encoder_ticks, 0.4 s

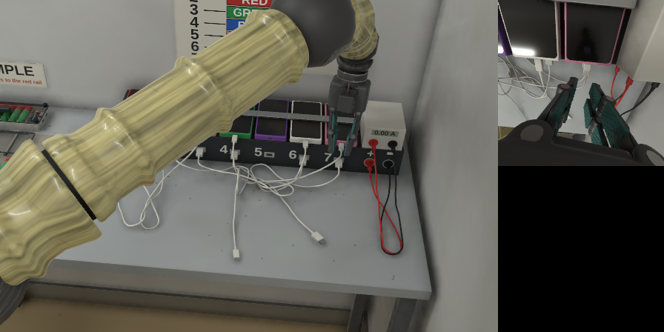R joints 111 30 23 62 -40 -68 0, 882 -468 120, -19 -3 -98, 9 -100 1, 23. Torso joints 724. Base. Camera -232 -666 974, 72 27 -64, 37 -93 3
3316,2391,2310,2756,1588,1278,2044,23,724,0,0,2048

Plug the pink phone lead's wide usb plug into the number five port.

3394,2424,2223,2908,1659,1411,2456,27,725,0,0,2048
